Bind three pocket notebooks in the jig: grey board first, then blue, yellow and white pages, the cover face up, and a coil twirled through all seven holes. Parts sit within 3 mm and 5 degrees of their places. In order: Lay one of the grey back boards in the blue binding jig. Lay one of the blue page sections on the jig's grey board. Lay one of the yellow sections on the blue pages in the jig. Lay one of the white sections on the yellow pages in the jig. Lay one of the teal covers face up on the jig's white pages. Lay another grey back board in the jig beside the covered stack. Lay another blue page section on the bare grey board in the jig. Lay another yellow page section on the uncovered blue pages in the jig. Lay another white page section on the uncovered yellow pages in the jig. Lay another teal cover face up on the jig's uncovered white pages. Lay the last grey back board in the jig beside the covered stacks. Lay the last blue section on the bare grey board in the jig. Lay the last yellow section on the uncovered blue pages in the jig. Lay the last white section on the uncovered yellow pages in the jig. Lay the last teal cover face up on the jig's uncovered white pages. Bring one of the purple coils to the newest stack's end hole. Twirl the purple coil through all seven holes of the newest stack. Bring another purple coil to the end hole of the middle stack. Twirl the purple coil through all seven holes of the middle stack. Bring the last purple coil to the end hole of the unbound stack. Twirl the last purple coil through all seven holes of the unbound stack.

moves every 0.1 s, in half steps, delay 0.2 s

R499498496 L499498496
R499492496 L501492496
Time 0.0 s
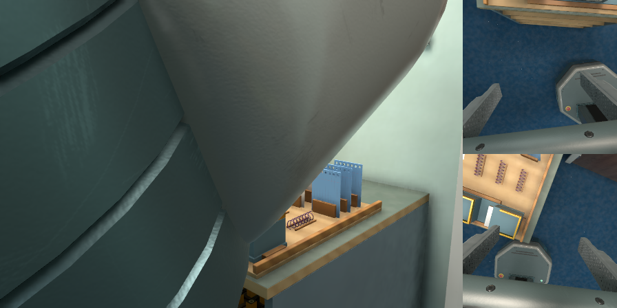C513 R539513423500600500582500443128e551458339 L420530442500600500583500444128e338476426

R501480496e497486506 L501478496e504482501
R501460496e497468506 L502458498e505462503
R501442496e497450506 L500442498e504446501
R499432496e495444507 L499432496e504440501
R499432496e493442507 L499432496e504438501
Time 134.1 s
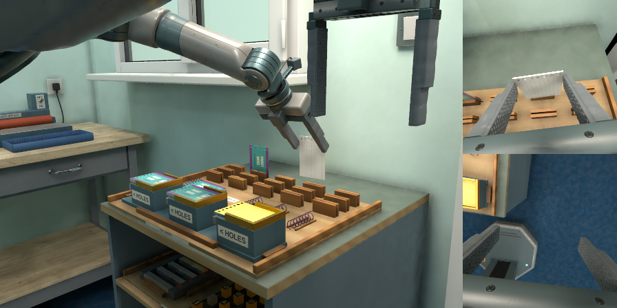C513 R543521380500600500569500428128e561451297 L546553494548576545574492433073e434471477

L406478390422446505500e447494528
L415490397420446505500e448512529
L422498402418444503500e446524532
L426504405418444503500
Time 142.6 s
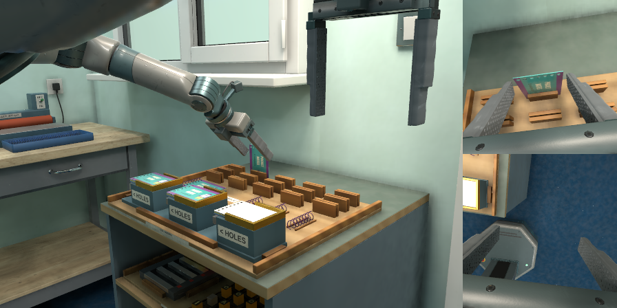C513 R543521380500600500569500428128e561451297 L518568534552570549569500427085e404488491

hold
hold
hold
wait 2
L500494498
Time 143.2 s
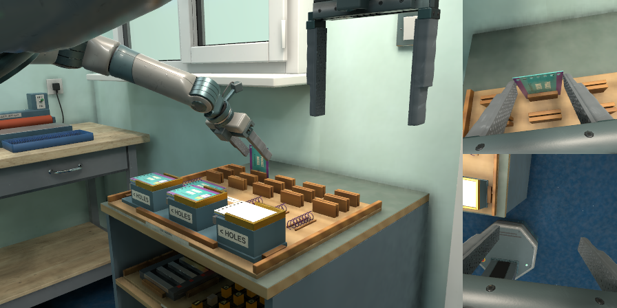C513 R543521380500600500569500428128e561451297 L518568534552570549569500427073e404488491

L500476498
L500456498
L497432496e494458499
L492422489496498501500e494450499
L477422463482488500500e488444500
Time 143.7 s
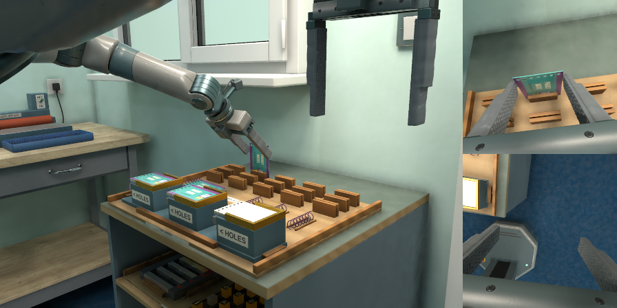C513 R543521380500600500569500428128e561451297 L518565534552570549569500428073e403485491

L460430429466476501500e476442499
L444442389446462501500e476446499
L438452361432454503500e480454499
L442464344424448505500e486466498
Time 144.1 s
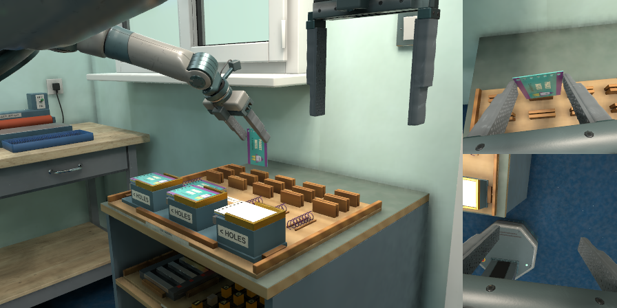C513 R543521380500600500569500428128e561451297 L514553528549575545574492433073e399476491

L453476339420446505500e496482499
L466490339418446505500e504494497
L476498342418444505500
L482504343418444505500
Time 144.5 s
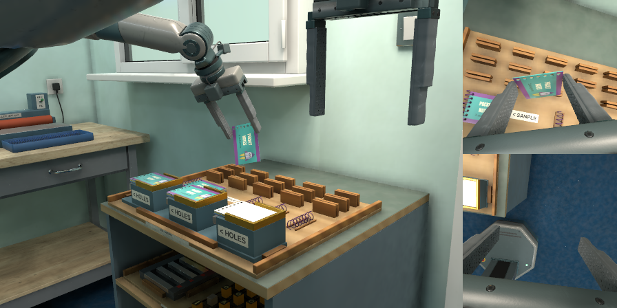C513 R543521380500600500569500428128e561451297 L506548504538589524589472464073e397471491

L486508342418444503500
L486516342416444504500
L486526344416444504500e485556510
L487534346416444504500e475566512
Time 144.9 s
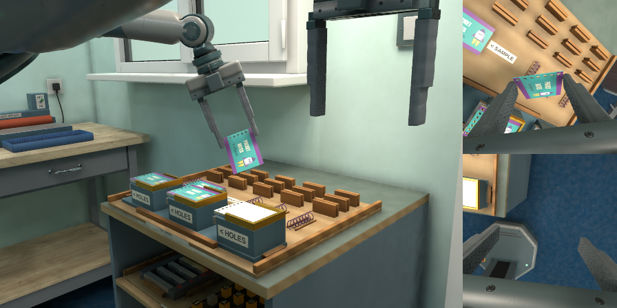C513 R543521380500600500569500428128e561451297 L504548480534594494594466507073e396475491

L487544348418444503500e473572510
L486556353422448503500
L483566361430452502500
L482564387444462502500
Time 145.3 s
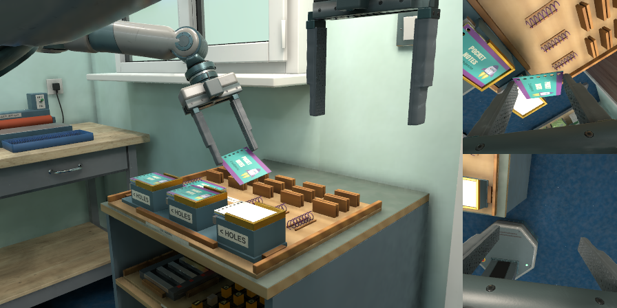C513 R543521380500600500569500428128e561451297 L502554456540585464586480548073e392485493

L484554417460474502500
L489534453
L494518475
L497506490496498501500
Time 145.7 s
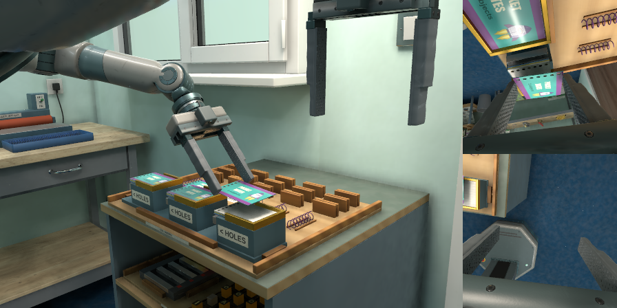C513 R543521380500600500569500428128e561451297 L500564439548572450574498567073e388495493

hold
hold
hold
hold
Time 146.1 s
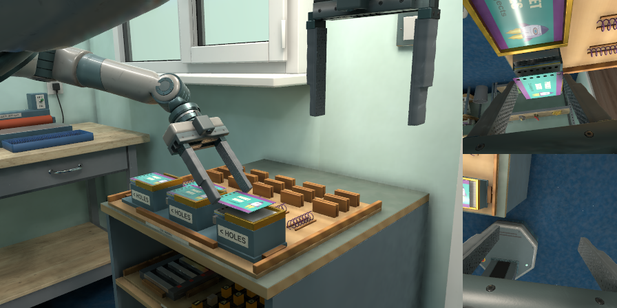C513 R543521380500600500569500428128e561451297 L500566437548571448573500568073e388496493

L500502498505500503500
L500504498509498507500
L503506494509498507500
L507508491
L507510489
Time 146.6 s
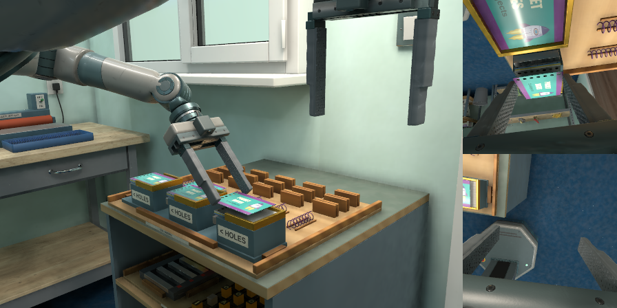C513 R543521380500600500569500428128e561451297 L500566437547573451573500569073e390494493

L509510489
L507508489
L505506491
hold
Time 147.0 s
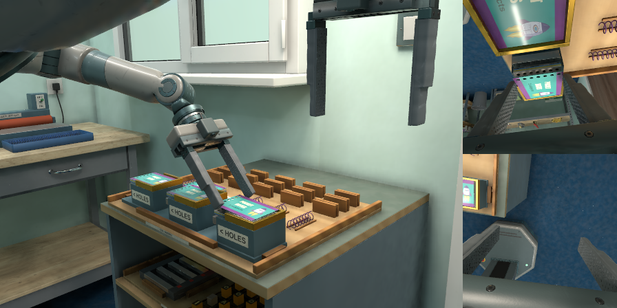C513 R543521380500600500569500428128e561451297 L501568435546574452572500569073e392494493

hold
hold
R498498498500500500460 L500498498500500500512
R498498498500500500460
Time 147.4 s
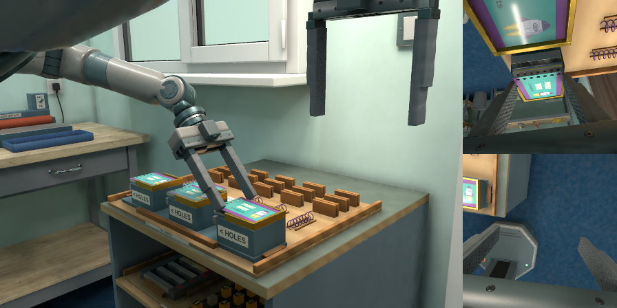C513 R543521380500600500569500428128e561451297 L502569435546574452572500569073e393495493

R498498498500500500460 L498498498
R498498498500500500460
R498498498500500500460
R498498498500500500469
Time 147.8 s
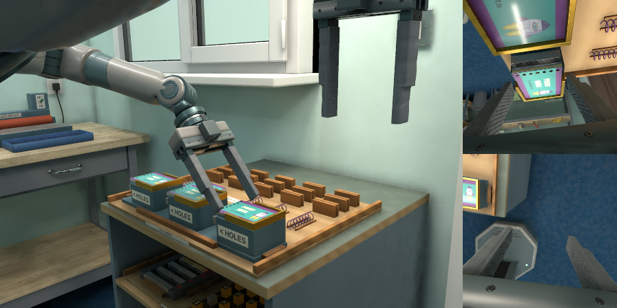C513 R543521380500600500569500428071e561451297 L502569435546574452572500569085e393495493

hold
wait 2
Le500522498
L500498498e494548497
Le487566496
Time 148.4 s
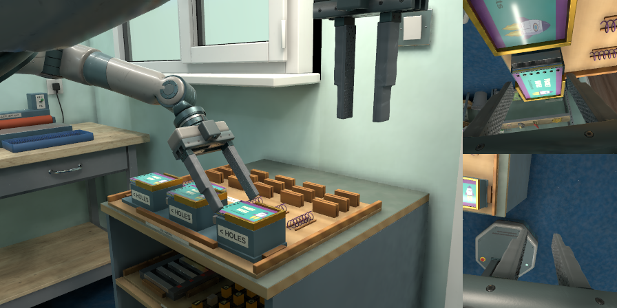C513 R543521380500600500569500428040e561451297 L502569435546574452572500569085e393495493

Le489580491
Le488582489
Le488582488
Le492586483
